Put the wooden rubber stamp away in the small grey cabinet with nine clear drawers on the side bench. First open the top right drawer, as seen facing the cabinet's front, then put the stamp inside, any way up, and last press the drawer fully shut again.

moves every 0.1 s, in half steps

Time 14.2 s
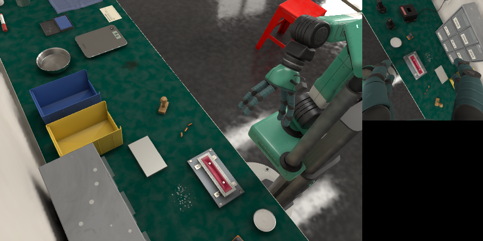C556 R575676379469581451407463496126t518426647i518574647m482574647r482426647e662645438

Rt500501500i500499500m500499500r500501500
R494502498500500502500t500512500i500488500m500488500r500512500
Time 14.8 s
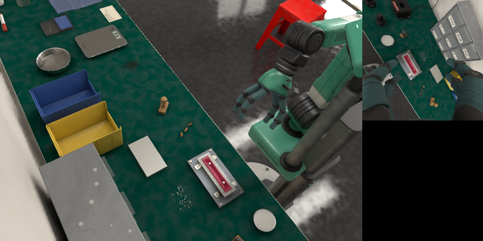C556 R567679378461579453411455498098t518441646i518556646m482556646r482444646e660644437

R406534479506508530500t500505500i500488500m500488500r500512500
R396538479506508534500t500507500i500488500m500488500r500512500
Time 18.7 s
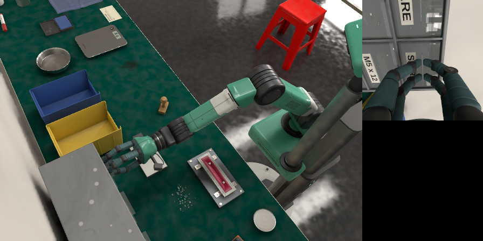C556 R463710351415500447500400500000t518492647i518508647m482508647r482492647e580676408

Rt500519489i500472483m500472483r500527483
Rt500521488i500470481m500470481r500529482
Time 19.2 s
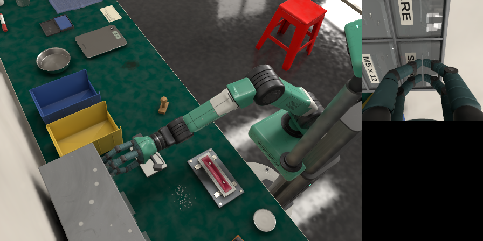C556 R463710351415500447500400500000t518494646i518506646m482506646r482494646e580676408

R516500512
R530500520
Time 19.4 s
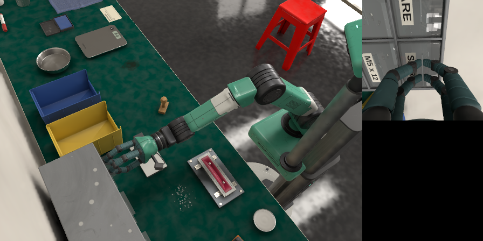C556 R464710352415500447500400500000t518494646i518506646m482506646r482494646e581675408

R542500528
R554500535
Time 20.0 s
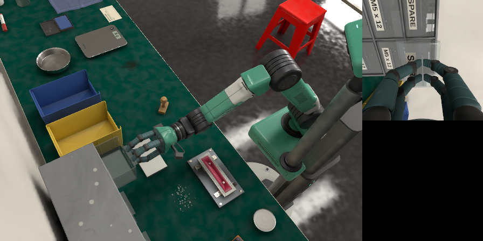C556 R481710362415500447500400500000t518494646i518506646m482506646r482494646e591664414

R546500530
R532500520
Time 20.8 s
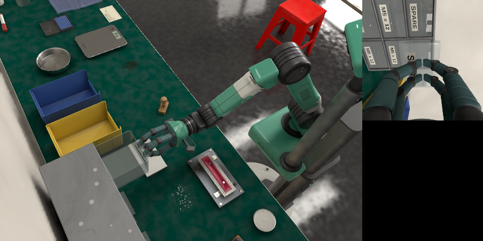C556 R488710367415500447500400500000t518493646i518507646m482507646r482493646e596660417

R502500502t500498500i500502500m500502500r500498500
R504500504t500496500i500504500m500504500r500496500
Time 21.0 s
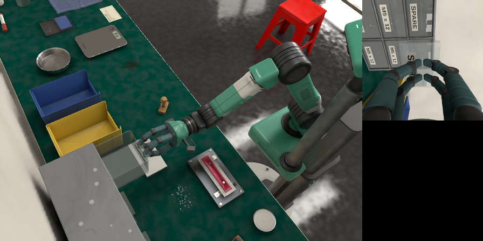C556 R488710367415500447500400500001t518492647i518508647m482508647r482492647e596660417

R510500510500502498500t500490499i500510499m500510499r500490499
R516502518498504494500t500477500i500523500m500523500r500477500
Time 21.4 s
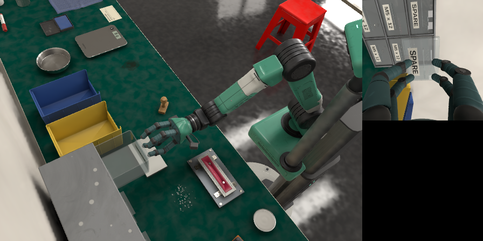C556 R491711372414504450494400503045t518469646i518530647m482530647r482470646e599658418

R519516570486520468500t500495500r500493500
R515520580480526460500m500502500
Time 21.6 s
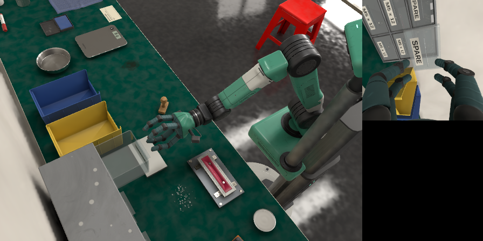C556 R493713379411512456483402509051t518466646i518534646m482534646r482466646e603656420

R511522588476532454500
R509522590474534454500
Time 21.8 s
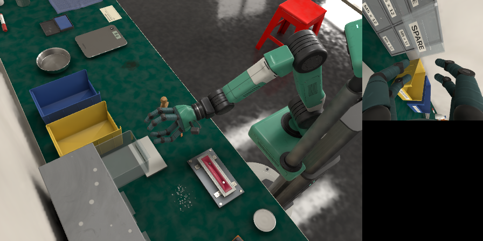C556 R494716389409522464469407520052t518466646i518534646m482534646r482466646e607653423

R509524590474536456500
R507524590472538458500
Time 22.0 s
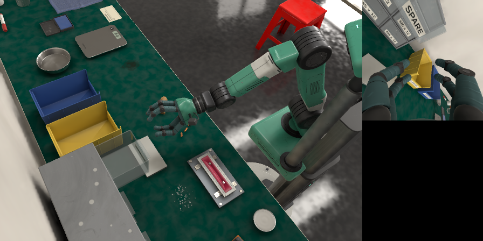C556 R495718398409532473460415533052t518466646i518534646m482534646r482466646e610652425

R507524590470540460500
R507522588470542462500
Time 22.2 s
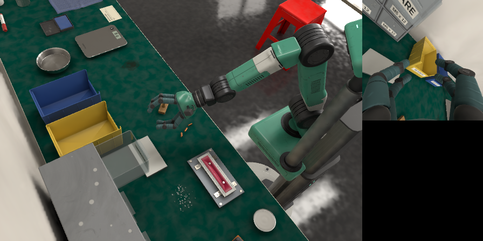C556 R496721407411542481454425548052t518466646i518534646m482534646r482466646e612651427

R507522586470542464500
R505522584470542466500
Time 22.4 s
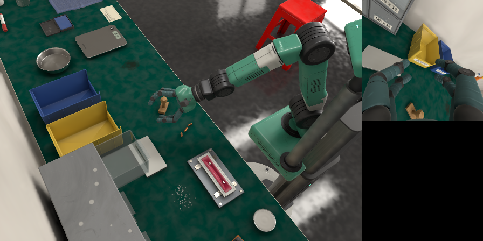C556 R497724415415551489454437562052t518466646i518534646m482534646r482466646e613650428

R505520576474540470500
R503516566476534476500
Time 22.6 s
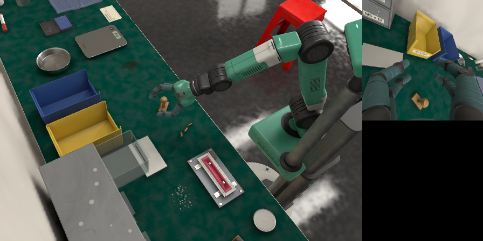C556 R497725421418557493456445571052t518466646i518534646m482534646r482466646e613650430

R503516562478534478500
R503518572476538476500
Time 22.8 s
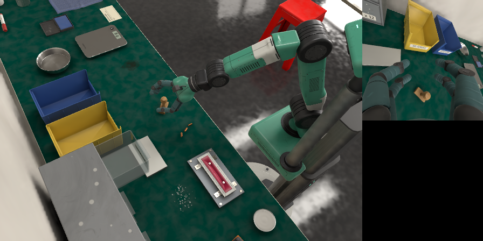C556 R498727429423564499462457582052t518466646i518534646m482534646r482466646e612650431

R505520582472546474500
R505522584470548474500
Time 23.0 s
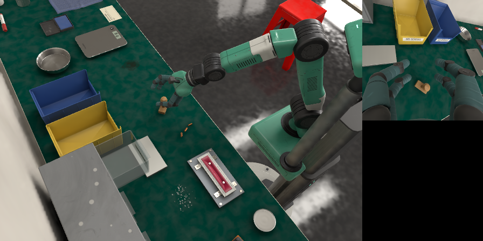C556 R499730437429571504473468591052t518466646i518534646m482534646r482466646e611651433

R505526580470548474500
R503534568470548472500
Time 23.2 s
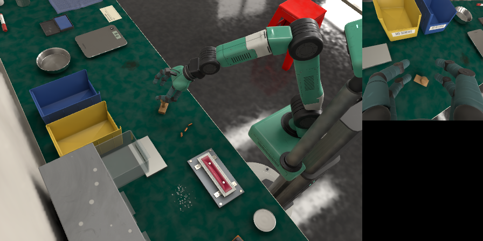C556 R499733445437577507486480597052t518466646i518534646m482534646r482466646e608652435

R501542552472544472500
R498550534476538472500
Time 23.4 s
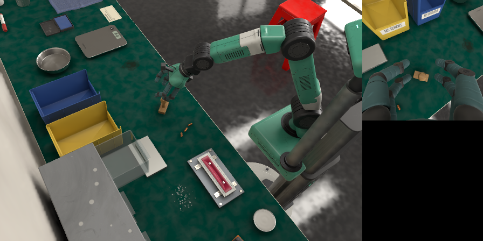C556 R500737450446584507499491600052t518466646i518534646m482534646r482466646e604654437

R498550518480530476500
R498540506486522482500
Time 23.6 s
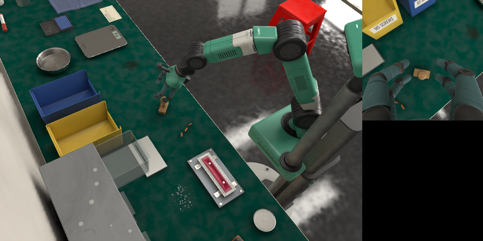C556 R500741451452587507506496600052t518466646i518534646m482534646r482466646e599657438

R500526502490514488500
R500514500
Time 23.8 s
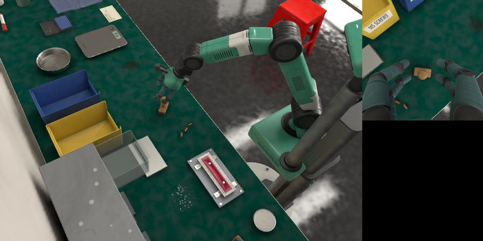C556 R500744451456590506512499599052t518466646i518534646m482534646r482466646e596659439

hold
R500500500500500500500
R500500500
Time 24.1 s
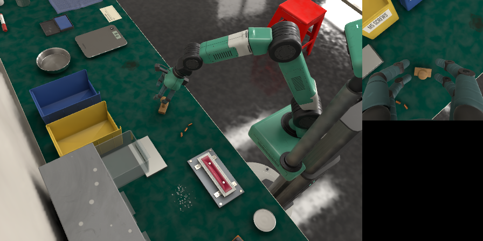C556 R500745451457590506513500599052t518466646i518534646m482534646r482466646e596659439

Rt500501500i500499500m500499500r500501500
R500508500t500505500i500495500m500495500r500505500
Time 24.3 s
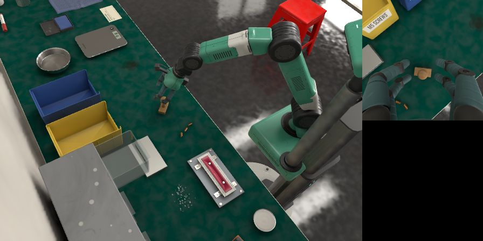C556 R500745451457590506513500599051t518467646i518534646m482533646r482467646e596659439

R500520498
R500532498t500505500i500495500m500495500r500505500
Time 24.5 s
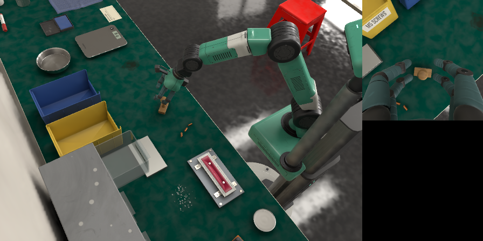C556 R500747451457590506513500599044t518470646i518530646m482530646r482470646e595660439

R498536498t500505500i500495500m500495500r500505500
R498534500t500505500i500495500m500495500r500504500
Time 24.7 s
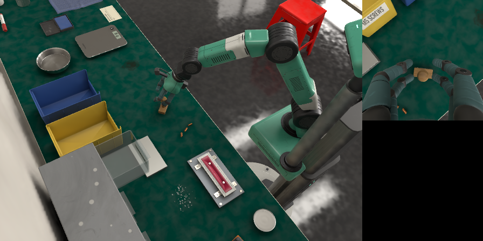C556 R499751451457590506513500599038t518474646i518527646m482527646r482473646e594660439

R500528500t500505500i500495500m500495500r500504500
R502518500t500505500i500495500m500495500r500504500
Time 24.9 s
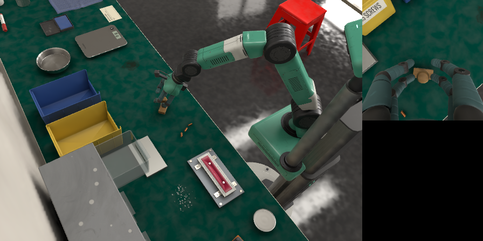C556 R499753451457590506513500599031t518477646i518525646m482524646r482475646e593661439

R500512500t500505500i500495500m500495500r500504500
Rt500504500i500495500m500495500r500504500
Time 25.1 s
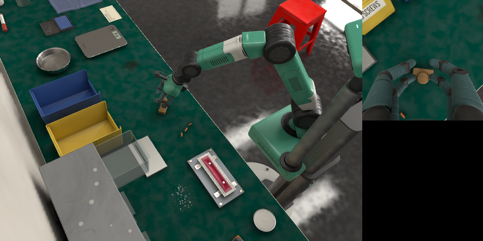C556 R499754451457590506513500599025t518480646i518522646m482521646r482478646e592662439

Rt500504500i500496500m500495500r500504500
Rt500504500i500496500m500499500r500504500
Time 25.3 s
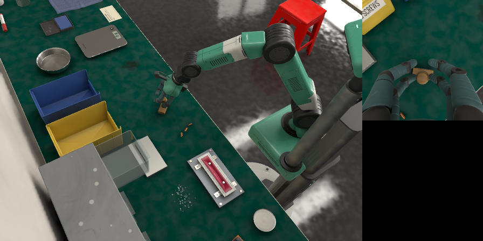C556 R499755451457590506513500599020t518482646i518519646m482520647r482478647e592662439

Rt500504500i500495500m500501500r500499500
Rt500504500r500499500
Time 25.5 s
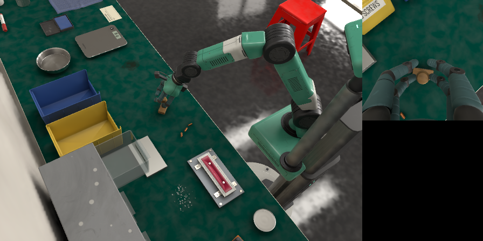C556 R499755451457590506513500599015t518485646i518516646m482521647r482478647e592662439

Rt500504500i500495500
Rt500504500i500495500
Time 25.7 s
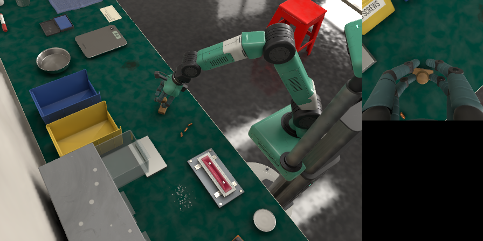C556 R499755451457590506513500599010t518488646i518514646m482521647r482478647e592662439

Rt500504500i500495500
Rt500504500i500495500
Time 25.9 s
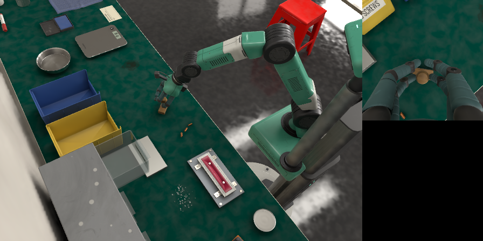C556 R499755451457590506513500599004t518490646i518511647m482521647r482478647e592662439

Rt500504500i500495500
Rt500504500i500495500
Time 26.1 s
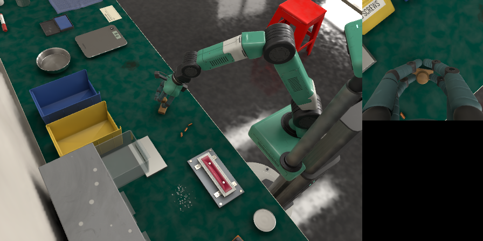C556 R499755451457590506513500599001t518492646i518509647m482521647r482478647e592662439

Rt500501500i500499500m500498500r500502500
Rt500504498i500493497m500490498r500509498
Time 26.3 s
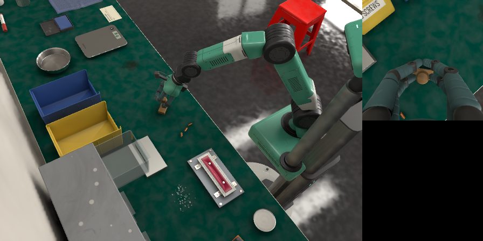C556 R499755451457590506513500599000t518493647i518507647m482521647r482478647e592662439

Rt500503500i500497500m500494500r500505500
Rt500504498i500493497m500494498r500506498
Rt500503499i500495498m500495498r500505498
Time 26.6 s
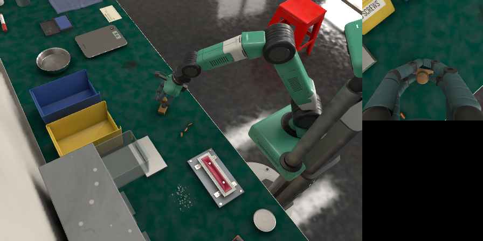C556 R499755451457590506513500599000t518494646i518506647m482519647r482479647e592662439

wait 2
R500496500
R500488500e500488500
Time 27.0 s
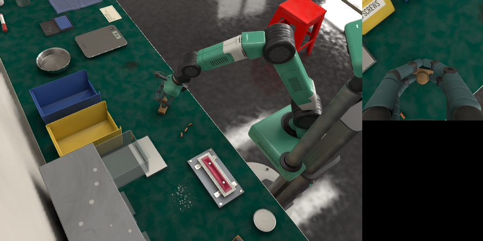C556 R499754451457590506513500599000t518494647i518506647m482519647r482479647e592662439

R500476500e500476500
R500468500e500466500
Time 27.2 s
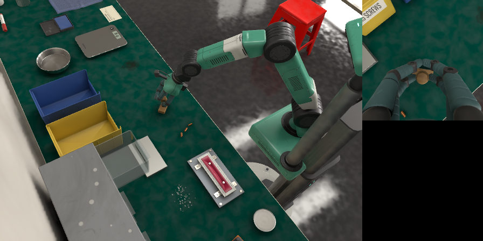C556 R499753451457590506513500599000t518494647i518506647m482519647r482479647e592660439

R500462500e500460500
R500454500i500496498e500456500
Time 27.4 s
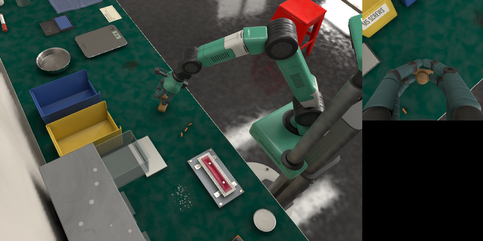C556 R499749451457590506513500599000t518494647i518506647m482519647r482479647e592656439

R500446500t500502499e504452500
R502446500e504452500
